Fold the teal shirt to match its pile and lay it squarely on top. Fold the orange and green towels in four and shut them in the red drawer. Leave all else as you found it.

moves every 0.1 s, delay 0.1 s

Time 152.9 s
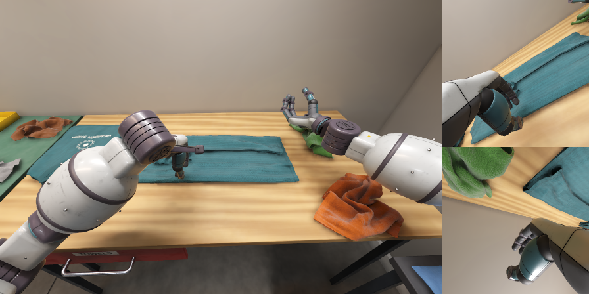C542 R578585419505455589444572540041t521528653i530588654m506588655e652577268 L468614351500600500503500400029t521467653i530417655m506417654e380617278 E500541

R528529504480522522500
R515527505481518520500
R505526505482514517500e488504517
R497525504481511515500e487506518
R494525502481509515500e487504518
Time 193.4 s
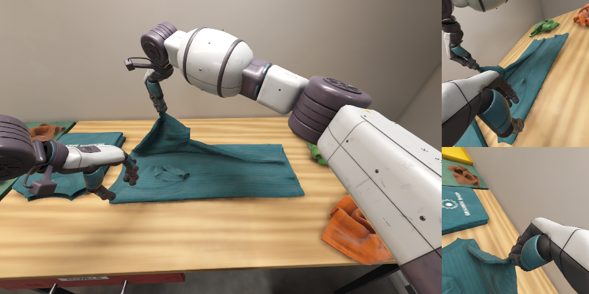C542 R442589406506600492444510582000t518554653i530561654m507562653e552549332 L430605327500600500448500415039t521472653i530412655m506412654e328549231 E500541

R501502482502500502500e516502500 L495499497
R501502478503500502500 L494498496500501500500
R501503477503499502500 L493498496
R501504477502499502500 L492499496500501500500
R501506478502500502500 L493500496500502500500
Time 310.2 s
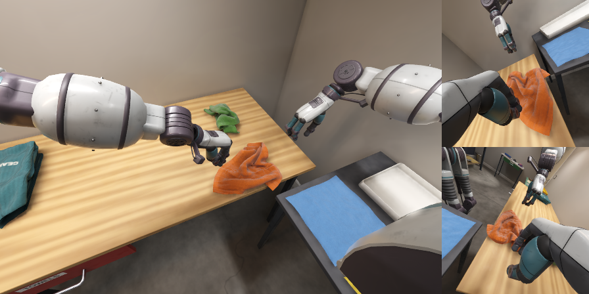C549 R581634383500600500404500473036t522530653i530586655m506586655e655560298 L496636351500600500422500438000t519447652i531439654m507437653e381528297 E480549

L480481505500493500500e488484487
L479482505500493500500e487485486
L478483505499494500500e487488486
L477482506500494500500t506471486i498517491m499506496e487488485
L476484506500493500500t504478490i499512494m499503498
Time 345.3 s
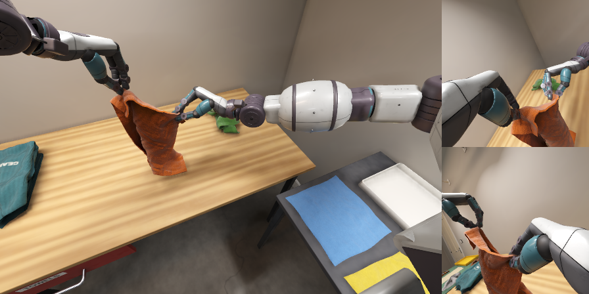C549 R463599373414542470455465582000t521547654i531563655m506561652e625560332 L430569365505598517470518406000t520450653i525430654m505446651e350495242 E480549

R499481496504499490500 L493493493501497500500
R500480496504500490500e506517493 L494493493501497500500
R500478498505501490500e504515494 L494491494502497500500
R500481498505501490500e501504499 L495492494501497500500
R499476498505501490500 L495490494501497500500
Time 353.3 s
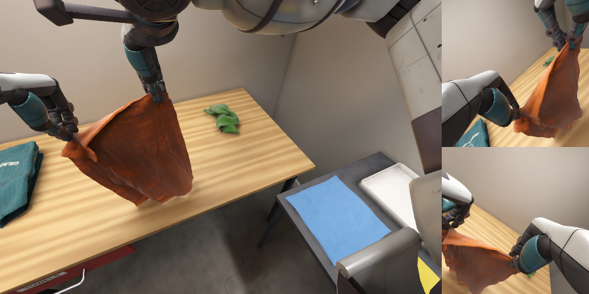C549 R463559339498600503457496590000t521547654i531563655m505561653e584518352 L415572323500600504509504401000t519450653i525430654m505446651e338510210 E480549

R494524518 L495525516e501501515
R491525524 L493524521498500500500
R491524525499500500500 L492523522
R492522522e500513502 L493522521
R493522521500500500500e499510501 L493521520
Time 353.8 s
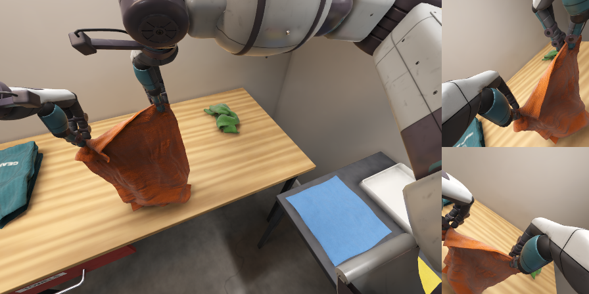C549 R460571348500600499457501590000t521547654i531563655m505561653e584526353 L413585331500600500509499400000t519450653i525430654m505446651e338511217 E480549

R492520522 L492520520
R492520523 L492520520
R492521523 L492521521
R492520524 L492519522e503503517
R492520524 L493519522
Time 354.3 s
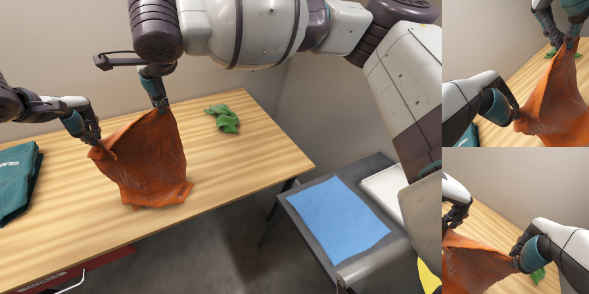C549 R455583361500600499457501590000t521547654i531563655m505561653e582533355 L409596342500600500509500400000t519450653i525430654m505446651e339514227 E480549

R492520523 L493519521
R492520522e495509502 L493520520
R491520522e494507502 L492519520500500500500
R491521522500500500500 L492520520499500500500
R492521522499500500500 L493520520499500500500e506504520
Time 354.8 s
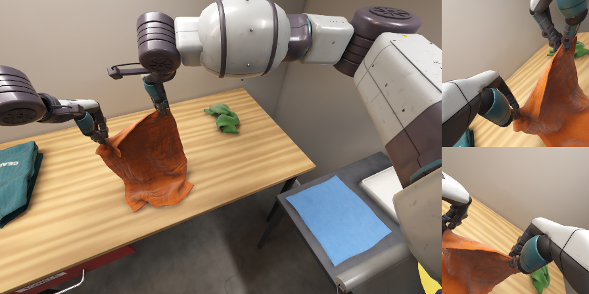C549 R451594373500600499457501590000t521547654i531563655m505561653e579538356 L405606353500600499509499400000t519450653i525430654m505446651e341516236 E480549

R493521523499500500500 L493520520499500500500e506504519
R493521523499500499500 L494520520499500500500e505507518
R492522521 L494520519499500500500e506507519
R491522521499500500500 L493521518499500500500e506507518
R491520522499500500500 L493519519499500500500e507507519
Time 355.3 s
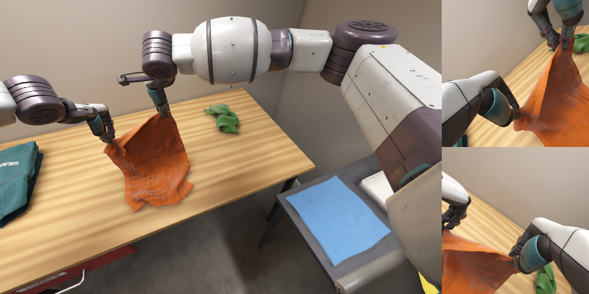C549 R446606385502600496457504590000t521547654i531563655m505561653e574544357 L401618364501600496509496400000t519450653i525430654m505446651e344520247 E480549

R492521522498500500500 L493520519e507508519
R493522522 L493520519499500500500
R493521523499500500500 L493519519499500500500
R492521522499500499500 L494519518499500500500
R492521521499500499500 L493519518498499500500
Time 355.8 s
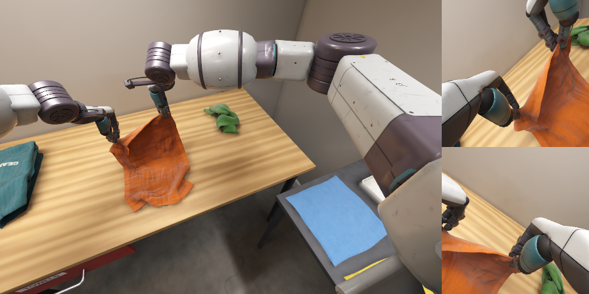C549 R442617396503600493457507590000t521547654i531563655m505561653e568550357 L397628374501600493509493401000t519450653i525430654m505446651e348524257 E480549

R492522521499500499500 L493518519498500500500
R492522522499500499500e484508500 L494517519498500500500e510507519
R492521523498500500500e483507500 L494517519498500500500e511507519
R492520523498500500500 L494516519498500500500e511508518
R492522522498500499500 L493518518498500500500e510511517
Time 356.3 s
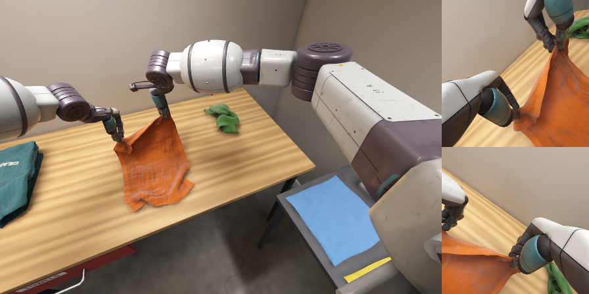C549 R438628408504599489457512589000t521547654i531563655m505561653e559555358 L394638384501599489509489401000t519450653i525430654m505446651e353528267 E480549

R491522522499500499500 L493517518498500500500e511512517
R491521522499500499500 L493516518498500500500e511512517
R492520523498500499500 L494515519498500500500e512512517
R493524520 L494518517498500500500e512516517
R492522521499501499500 L493516518498500500500e513515516
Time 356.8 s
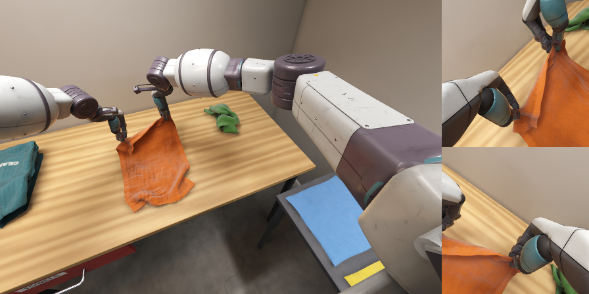C549 R434640420507599485457517589000t521547654i531563655m505561653e547561357 L391647393502599484509484402000t519450653i525430654m505446651e359535277 E480549

R492521521498501499500 L494514519498500500500
R493525519498500499500 L494517517497499500500
R493527519498500499500 L494519517497499500500
R493525519498500498500 L494517518497500500500
R493524518498500498500 L494515517497500500500
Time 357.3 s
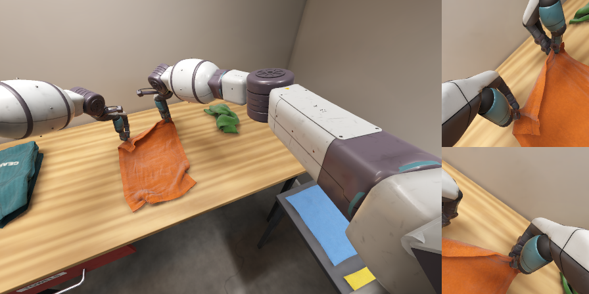C549 R430653430509598480458522588000t521547654i531563655m505561653e530568354 L387656402503598479509478403000t519450653i525430654m505446651e367545286 E480549

R494520514498500499500 L495513513498500500500
R496515510 L496509509499500500500
R498507505 L498504505
R500502501
hold
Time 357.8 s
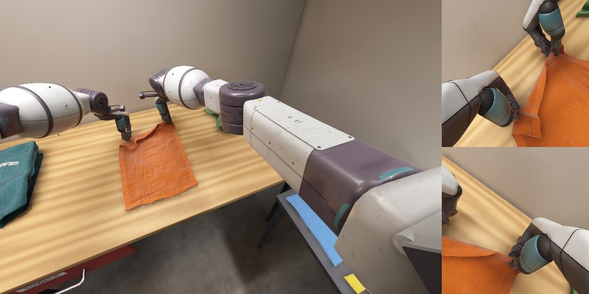C549 R428661436510597477458525587000t521547654i531563655m505561653e513573347 L386661407503597475509475404000t519450653i525430654m505446651e374553292 E480549

hold
hold
hold
E502500
E519500
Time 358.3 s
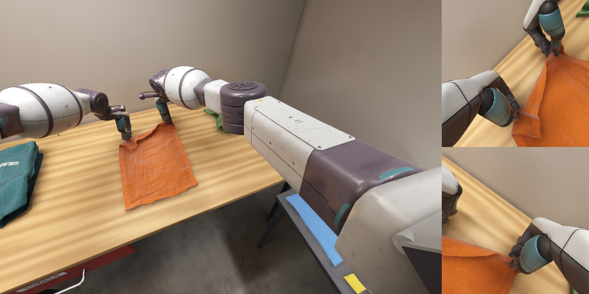C549 R428661436510597478458525587000t521547654i531563655m505561653e514573348 L386661408503597476509475403000t519450653i525430654m505446651e374553292 E480549

E545500
E570500
E576500
E559500
hold
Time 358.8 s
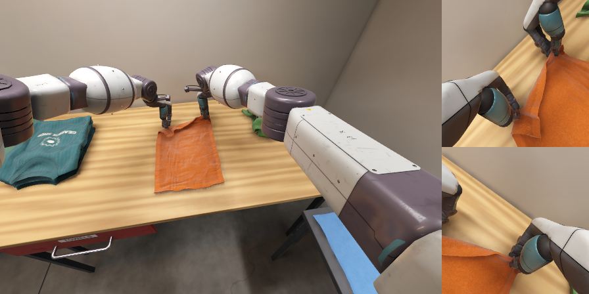C549 R485661448504597476483524595000t521547654i531563655m505561653e544573340 L437661432496597476483475405000t519450653i525430654m505446651e395553323 E495549

hold
hold
hold
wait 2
R500501501501500500500 L500501501502499500500
R500501502503500500500t505533485i498479490m501496497 L499501501503498500500t506472487i503518492m501500498
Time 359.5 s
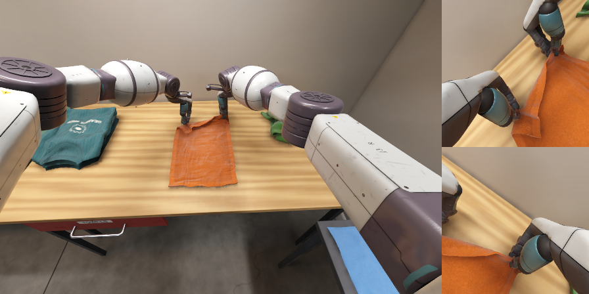C549 R502661448502597476491524597000t521547654i531563655m505561653e553573336 L453661436494597476475475406000t519450653i525430654m505446651e403553331 E500549

R501501501504501500500t502509495i499500498m500511501 L499501501504497500500t503495497i503502498m500486502
R500501501504501500500t501486499i499520500m500518501 L499500502504496499500t502516500i503486500m499471504e497492500
R500501501504501501500t501479500i500523501m500524502 L500501502504496499500t501523501i503482501m499474504
R500501501504501501500t502476501i500524499m500520501 L499502502504497499500t501526501i503480501m501483501
R500501502504501500500t500488501i500512499m500511501 L499501502504497500500t500513501i502491501m501490500
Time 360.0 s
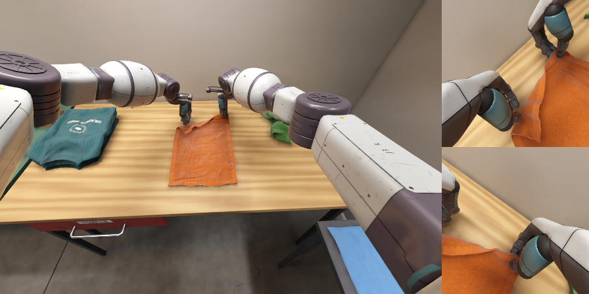C549 R502661449501598482492518598019t521538652i530578655m506578654e558574335 L453661437496598482481482404020t521461653i528420654m504422655e401550331 E500549

R499501501504501500500t500497500i500503499 L498500502504496500500t500503500i501498500
R500501501504501500500e509497500 L498501502505496500500i500502500
R501501501504500501500e508497500 L499503501504497499500e495502497
R500501502504500501500t500501500m500499500e507499499 L500501502504497499500e494506497
R500500502504501500500 L499501503504497500500
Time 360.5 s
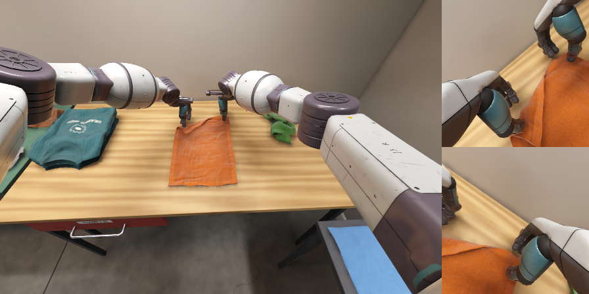C549 R502662450501599489493511599042t521527653i530588654m506589655e563573335 L453662438498599490486490401041t521473653i530412654m505412655e399549330 E500549

R500502501504501500500 L499502502504497500500
R500501502504501500500 L500501502505496499500
R501500502504501500500 L499500502505496499500
R499501501504501501500 L500501501504497500500
L499501501
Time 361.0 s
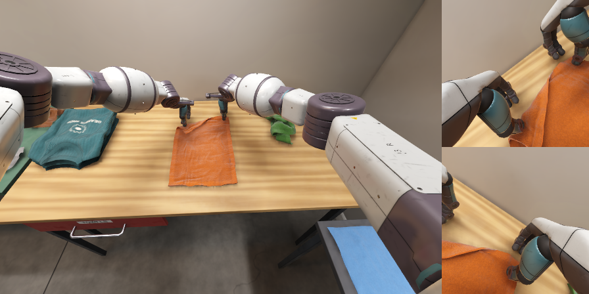C549 R502662451500600497495503600040t522528653i530588654m506588654e566574335 L452663440500600498493498400040t521473653i530412654m505412655e397550329 E500549

R500501500501500500500
hold
hold
R501493501t500498500i500502500m500502500 L501495496502497500500
R501486503t500496500i500504500m500504500 L502491492505495499500
